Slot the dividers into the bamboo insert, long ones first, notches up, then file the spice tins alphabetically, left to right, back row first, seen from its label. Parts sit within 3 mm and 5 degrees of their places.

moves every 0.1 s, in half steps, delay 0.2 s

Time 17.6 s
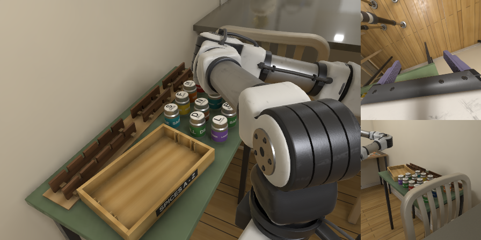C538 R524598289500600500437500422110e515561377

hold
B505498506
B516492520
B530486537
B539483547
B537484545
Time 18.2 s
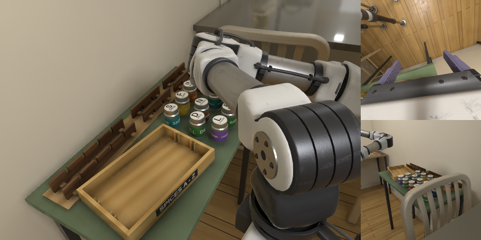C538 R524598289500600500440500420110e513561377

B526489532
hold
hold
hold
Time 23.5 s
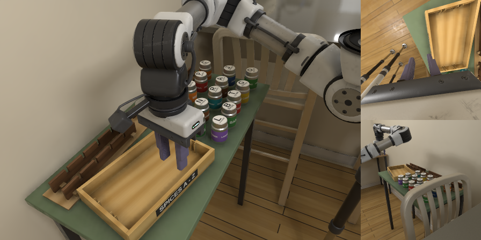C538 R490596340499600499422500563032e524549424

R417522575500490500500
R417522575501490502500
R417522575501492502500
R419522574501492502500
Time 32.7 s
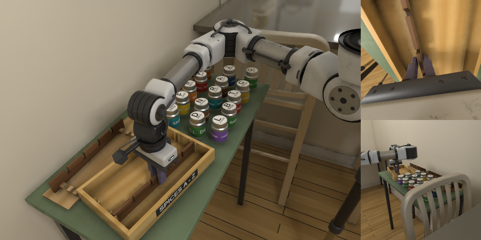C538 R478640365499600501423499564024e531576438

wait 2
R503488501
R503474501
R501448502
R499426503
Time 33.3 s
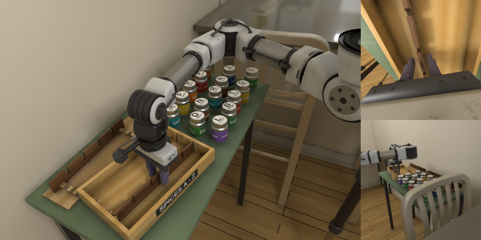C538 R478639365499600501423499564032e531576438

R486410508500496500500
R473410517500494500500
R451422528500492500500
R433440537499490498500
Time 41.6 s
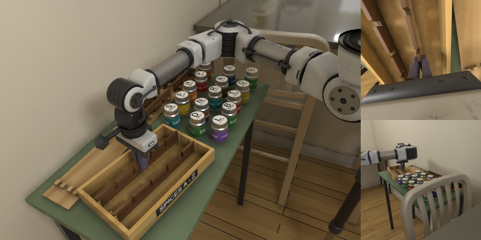C538 R466638374500600501423499564007e530576438

R500510500
hold
hold
R500500500500500500525
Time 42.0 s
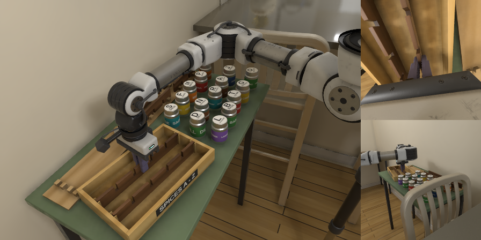C538 R466640374500600501423499564007e530577438

hold
hold
hold
hold
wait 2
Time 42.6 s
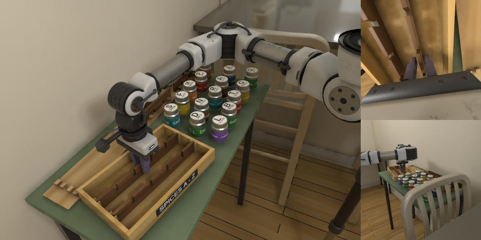C538 R466640374500600501423499564028e530577438

hold
R500488500
R501470502
R501440506
R502418518e510466505
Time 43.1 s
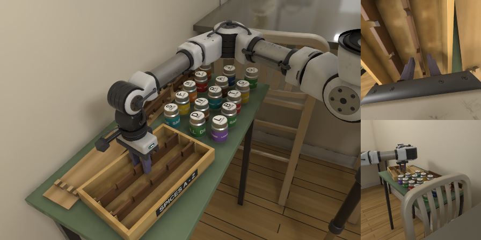C538 R466639374500600501423499564032e530577438

R503412543500496500500
R504422568500494500500
R504442589500492500500
R505464603500492500500
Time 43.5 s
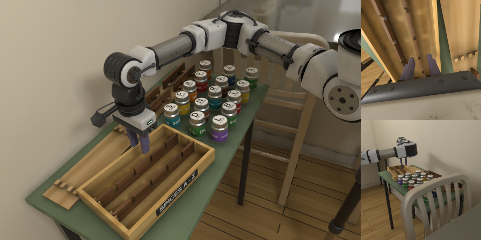C538 R466623380499600501422499562032e533570440

R505482610500490500500
R506492612502490499500
R504498613502492499500
R504500613500492500500
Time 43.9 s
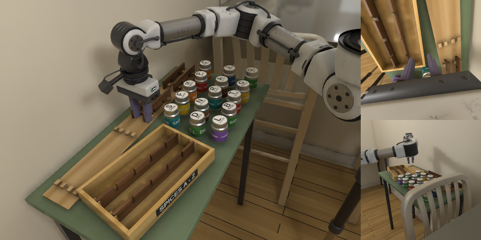C538 R467616402499600501418499557032e544567446

R504502613500492500500
R506502612500492500500
R506502605502492499500
R505504596502492499500
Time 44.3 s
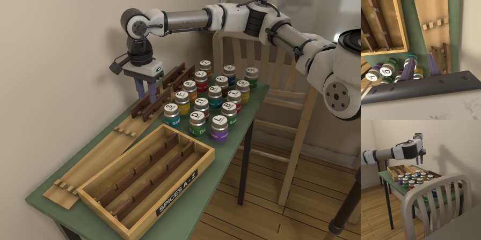C538 R468616425499600501415499552032e554568451

R503508578
R502512560
R502514537
R500514519
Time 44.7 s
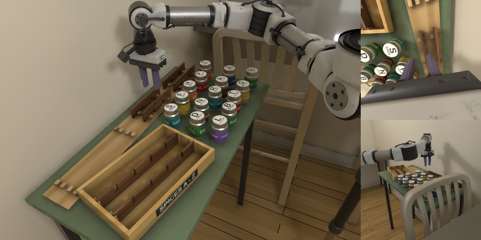C538 R468617444499600501412499548032e558569453

hold
hold
R500500500
hold
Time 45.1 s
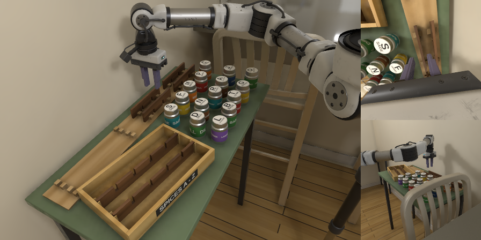C538 R468619448499600501412499548032e559570453

hold
R500512500
R499524498e501518502
R499546498e497530502
R499562498
R500568500500498500500
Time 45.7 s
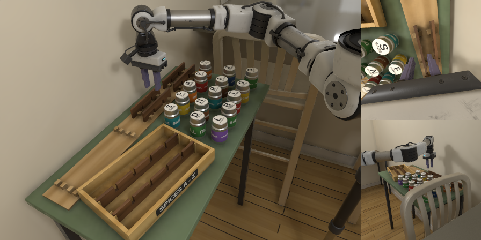C538 R468621448499600501412499548032e559572453

R500560500
R500550500
R500540500500500500468
R500528500
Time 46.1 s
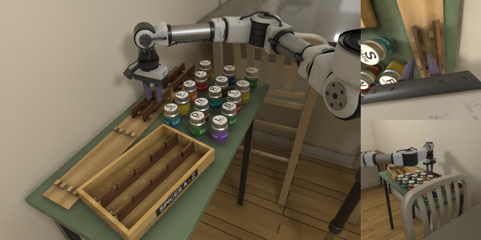C538 R468634448500600501412499547032e559579454

R500516500
R499506498
R500502500
hold
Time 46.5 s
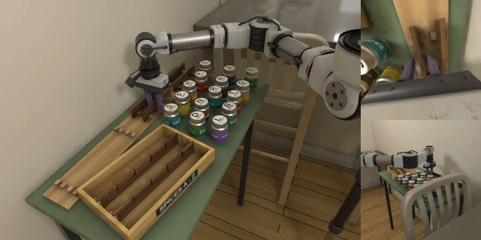C538 R468640448500600501412499547031e559582454

hold
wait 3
R500486500
R500470500
R500440500
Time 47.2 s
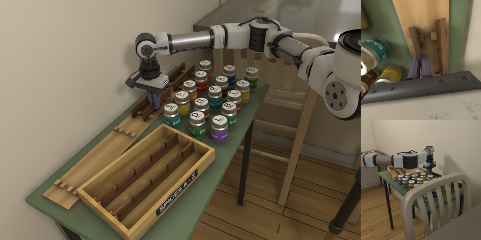C538 R468641448500600501412499547007e559582454

R500420496
R498414478500504500500
R494422457500508500500
R493446439500518500500
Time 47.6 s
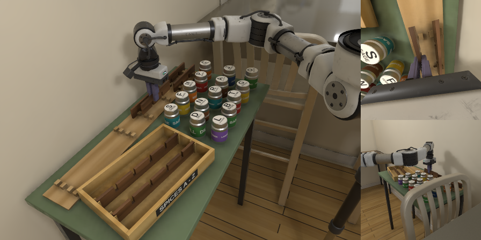C538 R468630447499600501412499548007e559576454

R490470431499530498500
R489488429500536500500
R491494435500538500500
R492498437500538500500e475500490
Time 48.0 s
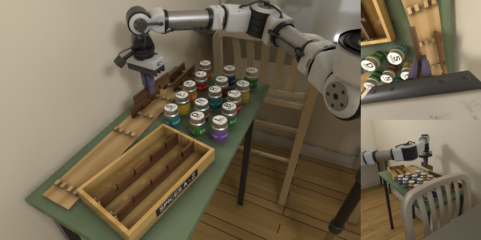C538 R467618436500600501419499559007e556569452

R490500438500538500500
R491502440500538500500
R493500439500538500500
R493500439499536498500
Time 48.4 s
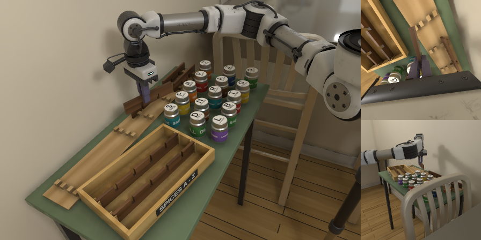C538 R465617422500600502438499578007e551569450

R492500437499536498500
R490500438500538500500
R490498438500538500500
R493498439500538500500
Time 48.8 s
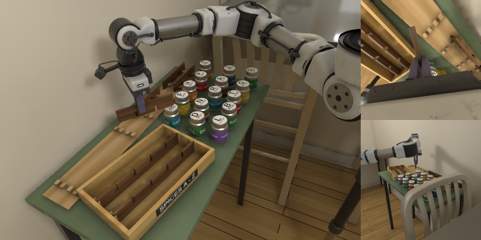C538 R463617410501600501461499592007e545567447

R493500439500538500500
R492500437499538498500
R492500437499538498500
R490500438500538500500
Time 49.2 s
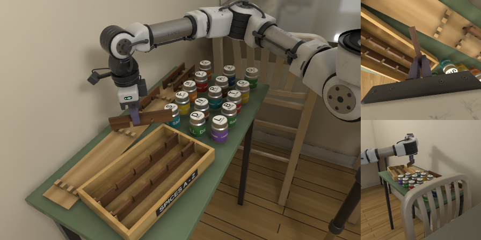C538 R462617397501600501488499599007e539565443

R492500437500536500500
R492500437499536498500
R493500439499538498500
R491500440500538500500e469500472
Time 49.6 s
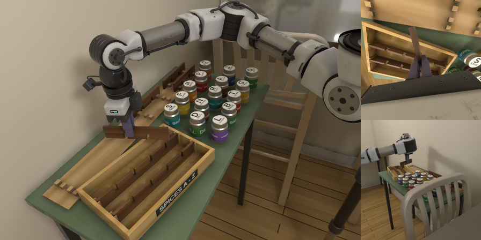C538 R460617383502600500515499599007e532564437

R492500437498538501500
R492500437497538499500
R492504437499536498500
R490514434500532500500
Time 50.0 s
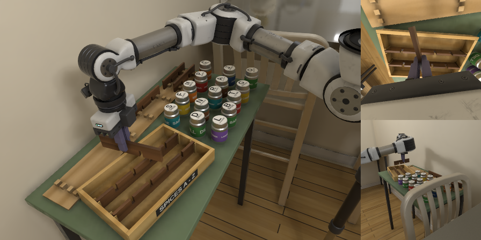C538 R458617370503600499542500591007e525563431

R490528431500526500500
R493540448500514500500
R495544470
R498536489498502501500
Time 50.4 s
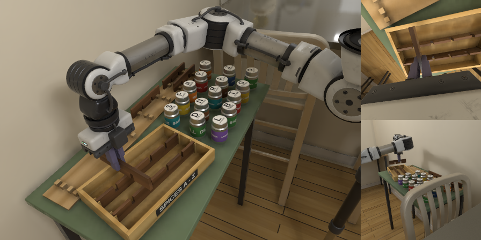C538 R456620357503600498562500579007e518563423

R500524496
R500512500
hold
hold
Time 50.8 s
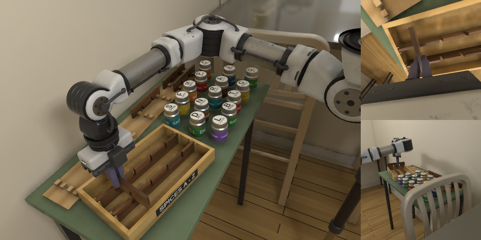C538 R456628353503600497564500577007e516567421

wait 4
R498500501
R495502503
R491504505499498498500
R491504505
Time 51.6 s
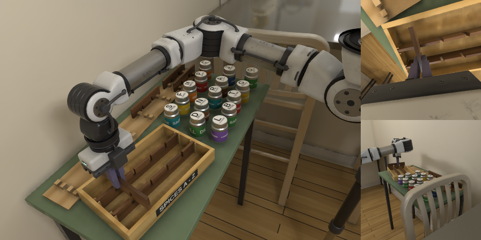C538 R456628353503600497564500577007e516567421

R495506503
R498508501
R498508501
R497508502
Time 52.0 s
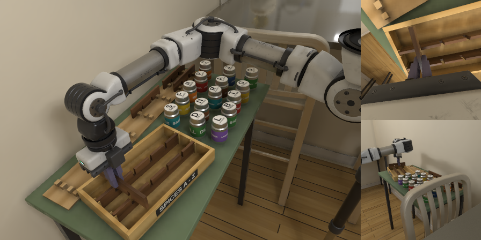C538 R454629354504600497563500577007e515568421

R497506502
R498504501
R498506501504500502500
R500508500505500504500
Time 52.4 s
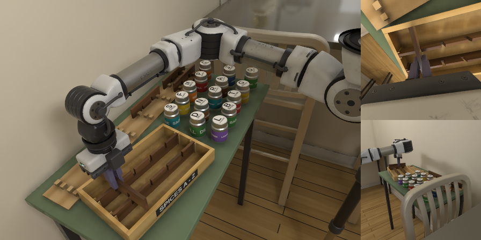C538 R454631354504600497563500578007e515569421

R500510500503500505500
R500510500502500503500
R500512500
R500512500501500502500
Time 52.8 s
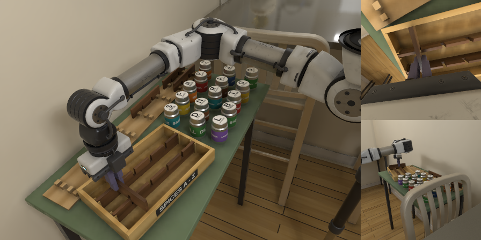C538 R454632354501600499563500578007e515569421

R500512500
R500512500
R500512500
R500512500
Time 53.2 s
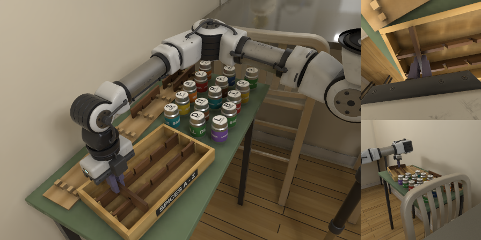C538 R454635354500600500563500578007e515569421

R500512500
R500512500
R500512500
R500512500
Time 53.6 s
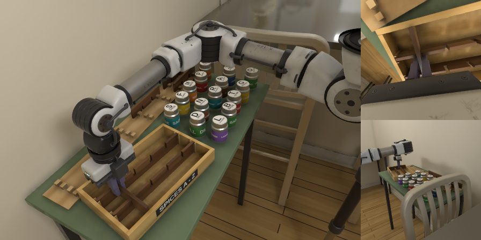C538 R454637354500600500563500578007e515571421

R500512500
R500510500
R500506500
hold
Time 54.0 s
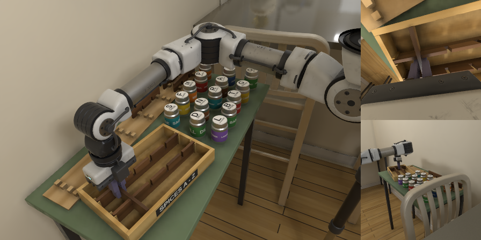C538 R454640354500600500563500578007e515572421

hold
R500502500501500502525
hold
hold
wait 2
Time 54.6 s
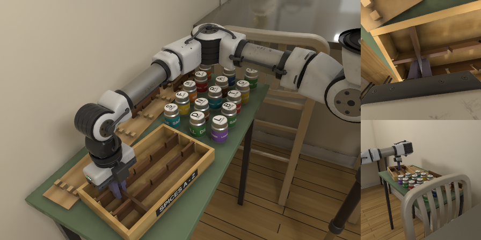C538 R454640354500600499563500578007e515572421

hold
hold
hold
hold
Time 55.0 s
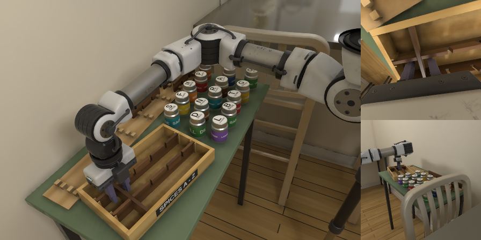C538 R454641354500600500563500578032e515572421

hold
R500486500
R500470500
R500442504
R501422513501496497500
R502418529500484500500
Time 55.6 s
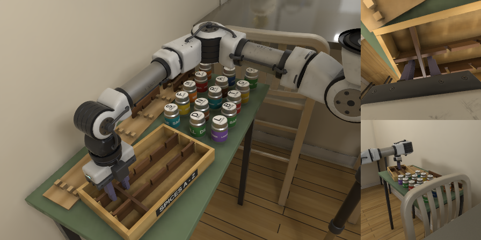C538 R454638354500600500563500578032e515571421

R503428547500472500500
R504448559500464500500
R501464563500462500500e529494532
R502478564501462497500e525506529
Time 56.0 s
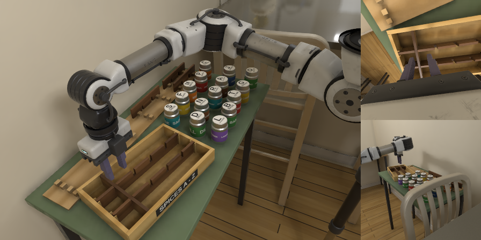C538 R454622360500600500554500584032e519563424

R503484566501464497500
R502490567500464500500
R503494569500464500500
R503498569500462500500
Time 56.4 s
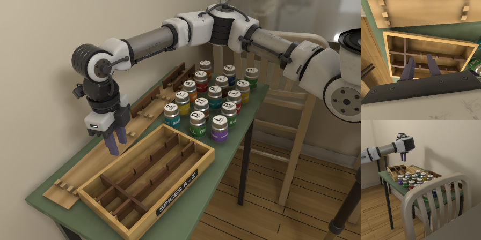C538 R455616373501600500530500595032e524563431

R503500569500462500500
R503500569500462500500
R503500569500464500500
R503502569500464500500
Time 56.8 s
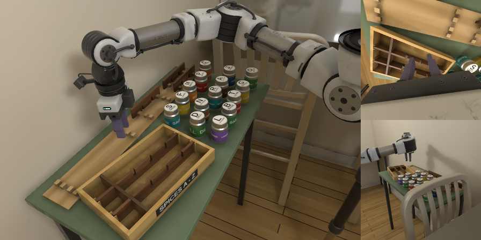C538 R455615387500600500503500600032e531564437

R503502569500462500500
R504500568502462499500
R503500569502464499500
R503500569500464500500
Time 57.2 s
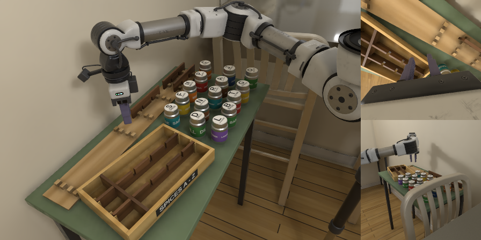C538 R456615402500600500476500597032e537566442

R503500569500462500500
R503500569500462500500
R503500569500462500500
R503500566500462500500
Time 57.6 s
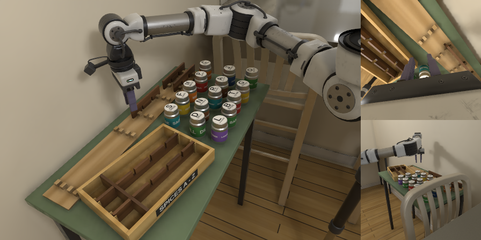C538 R456615416500600500451500587032e542567445

R504500568500464500500
R503500569500464500500
R503500569500464500500
R504502571500466500500
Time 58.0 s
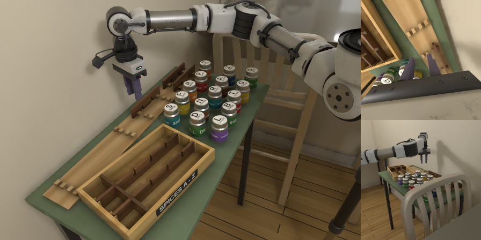C538 R457615430500600500429500571032e545567447

R504506571500470500500
R502510564502480499500
R500512554502490499500
R500514535
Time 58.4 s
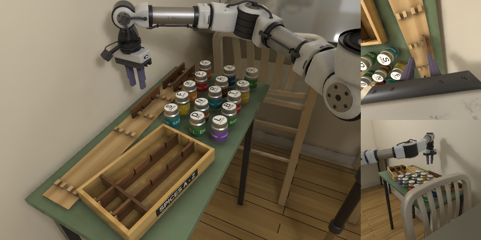C538 R457616445500600500414500552032e547568448

R502514518
R501508506501500502500
hold
hold
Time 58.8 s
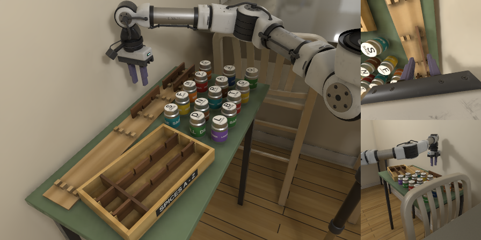C538 R457618453501600501412500548032e547570448

hold
hold
R499510498
R497524499
R498546501
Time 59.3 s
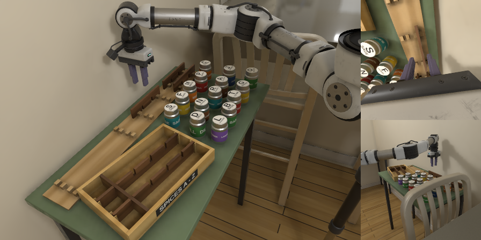C538 R457619454500600501412500548032e548570449

R498562501
R498566501
R498560501
R498550501
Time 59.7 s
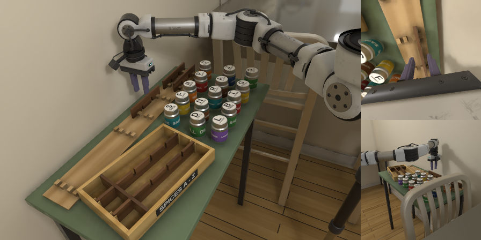C538 R457629454500600501412500548032e548574449

R500540500500500500468
R500526500
R500516500
R500508500
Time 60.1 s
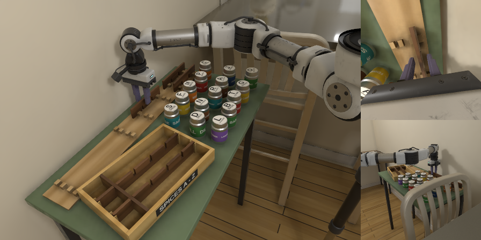C538 R457639454500600501412500548032e547579449

hold
hold
R500488500
R500470500
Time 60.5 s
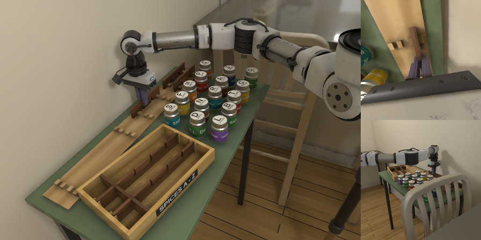C538 R457640454500600501412500548007e547580449

R500442500
R501420497e499466498
R502412477500502500500e496464498
R503422456500508500500
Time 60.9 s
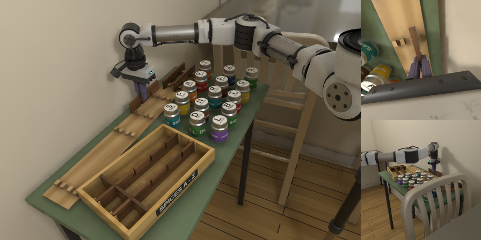C538 R457632454500600501412500548007e547577449

R505446440500520500500
R507470435500530500500
R506490437499536498500
R505496440501538497500
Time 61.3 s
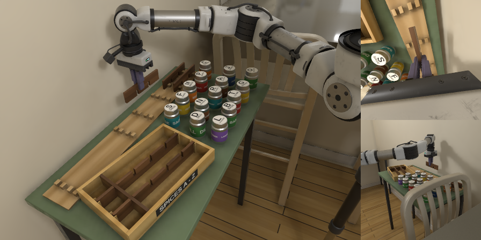C538 R458618444500600501417499556007e548570449

R505498443502538499500
R504498441500538500500
R505500443500538500500
R505500443500536500500
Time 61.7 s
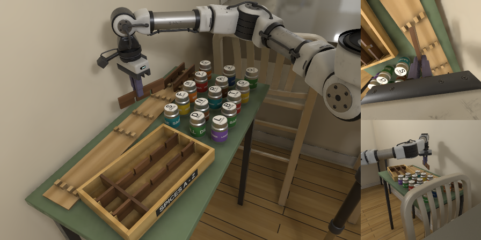C538 R459617432501600502435499576007e547569448

R505500443500536500500
R505500443499538498500
R505500443499538498500
R505500440501536497500
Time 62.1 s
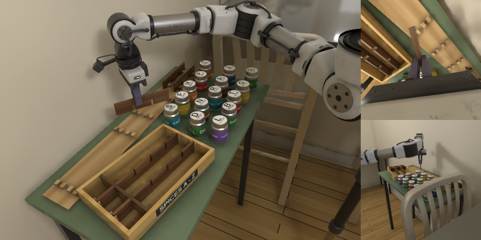C538 R460617419501600501458499591007e546568447

R504500441502536499500
R505500443500538500500
R505500443500538500500
R505500443499538498500
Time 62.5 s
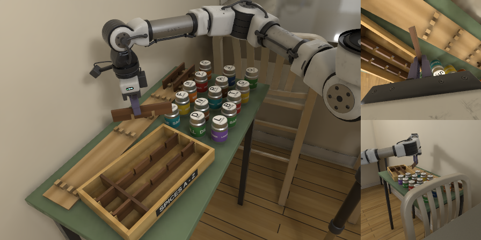C538 R461617407503600501484499599007e542566445

R505500443499538498500
R506500442500536500500
R506498442500536500500
R504498441499538498500
